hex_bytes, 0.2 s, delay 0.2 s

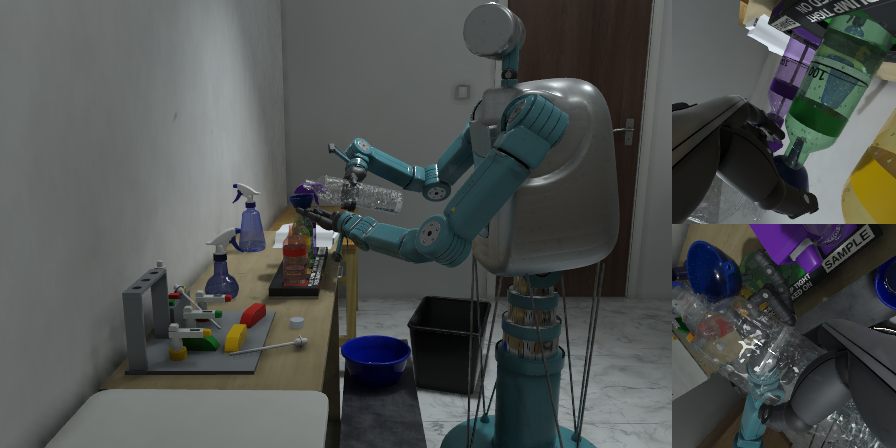R 38 261 1596, 6 -2 -100, -21 98 -3, 40, tips 14 16 123, 21 76 125, 4 67 128. L -91 305 1598, -91 -34 23, -18 -17 -97, 51, tips 15 -2 124, 15 -91 125, 6 -44 74. Base. Camera 1225, 0 21 98, 100 2 0

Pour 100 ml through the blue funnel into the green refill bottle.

80B7F87F17FF7FC714BC5800800800800800800800800800800800800800800800784800800800800800800800800800800800800
